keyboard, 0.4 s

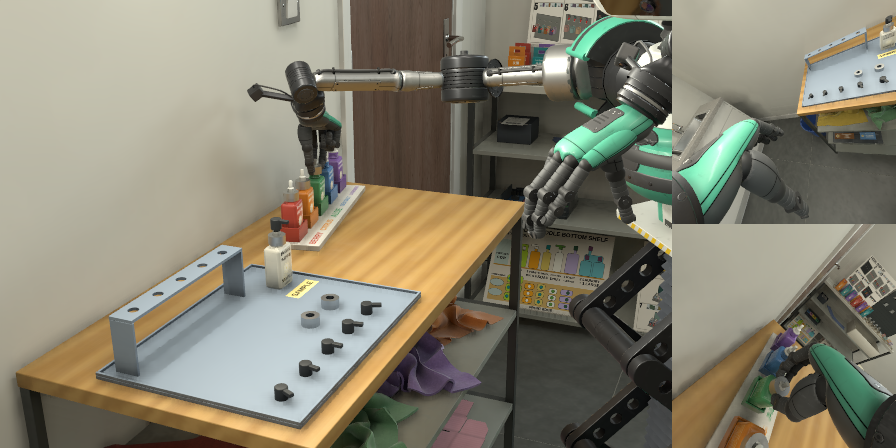R -61 523 1782, 0 100 0, 27 0 96, 22, tips 16 28 124, 23 65 125, 7 65 125, -10 42 56, -22 42 51. L 272 362 981, 0 100 0, 99 0 16, 96, tips 15 12 123, 21 -106 124, 4 -106 125, -13 -107 122, -28 -104 102. Base. Camera 636, -1 34 94, 100 3 0

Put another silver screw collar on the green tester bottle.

R> f1 q6 thumb -2 -15 4 index 1 7 2 middle 0 9 3
